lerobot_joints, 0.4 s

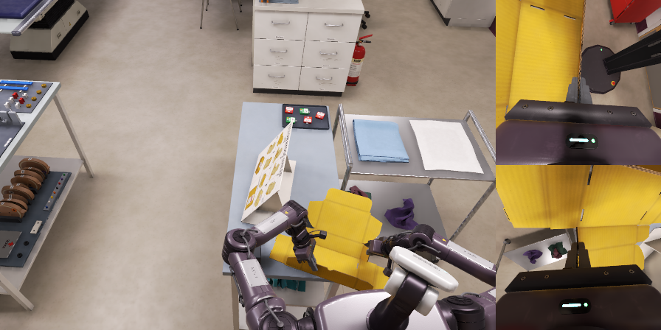R joints 43 67 -59 118 -58 -29 -41, 475 -221 896, 42 18 -89, 20 94 28, 2. L joints 79 18 -102 71 -68 29 31, 448 1 864, -41 -39 -83, -87 43 23, 3. Torso joints 759. Base. Camera -214 333 2181, 68 -7 -73, -9 -100 1
{"right_j1.pos": 43.3, "right_j2.pos": 67.0, "right_j3.pos": -59.1, "right_j4.pos": 118.4, "right_j5.pos": -57.7, "right_j6.pos": -28.9, "right_j7.pos": -41.4, "right_grip.pos": 2, "left_j1.pos": 79.5, "left_j2.pos": 18.1, "left_j3.pos": -102.2, "left_j4.pos": 70.7, "left_j5.pos": -67.7, "left_j6.pos": 29.5, "left_j7.pos": 31.3, "left_grip.pos": 2, "t1.pos": 758.7, "forward.pos": 0.0, "left.pos": 0.0, "turn_left.pos": 0.0}

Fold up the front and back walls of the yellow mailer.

{"right_j1.pos": 41.9, "right_j2.pos": 60.3, "right_j3.pos": -65.0, "right_j4.pos": 123.3, "right_j5.pos": -55.1, "right_j6.pos": -57.1, "right_j7.pos": -39.4, "right_grip.pos": 1, "left_j1.pos": 78.7, "left_j2.pos": 18.7, "left_j3.pos": -101.0, "left_j4.pos": 70.9, "left_j5.pos": -66.5, "left_j6.pos": 28.3, "left_j7.pos": 33.1, "left_grip.pos": 0, "t1.pos": 758.6, "forward.pos": 0.0, "left.pos": 0.2, "turn_left.pos": 0.0}
